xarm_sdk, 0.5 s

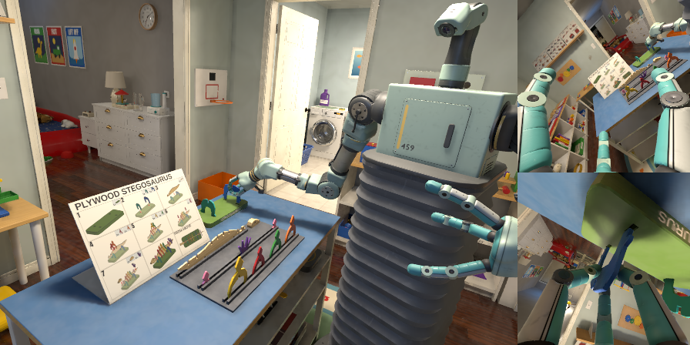R 143 -779 90, 21 -74 -64, 96 27 -1, 1, tips 0 -12 145, 6 4 144, -5 4 145. L 437 148 415, 12 -99 -7, -98 -11 -16, 142, tips 0 82 147, 71 -41 147, -71 -41 147. Base. Camera 989 287 652, -65 -69 -32, -74 67 7
right.set_servo_cartesian([142.8, -779.0, 89.8, -179.4, 50.0, 106.3])
right.set_gripper_position(5)
right.move_thumb(0.0, -11.6, 145.4)
right.move_index(5.5, 4.4, 144.4)
right.move_middle(-4.8, 4.4, 144.9)
left.set_servo_cartesian([437.1, 148.5, 414.7, -113.6, -79.8, -149.6])
left.set_gripper_position(850)
left.move_thumb(0.0, 82.0, 146.6)
left.move_index(71.1, -41.1, 146.5)
left.move_middle(-71.1, -41.1, 146.5)
base.move(0.0, 0.0, 0.0)

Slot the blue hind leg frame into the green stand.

right.set_servo_cartesian([145.8, -778.7, 68.0, -178.2, 50.0, 106.2])
right.set_gripper_position(111)
right.move_thumb(0.0, 10.1, 132.4)
right.move_index(-17.5, -10.4, 124.4)
right.move_middle(19.0, -10.9, 123.9)
left.set_servo_cartesian([437.7, 148.5, 414.5, -113.4, -79.8, -149.8])
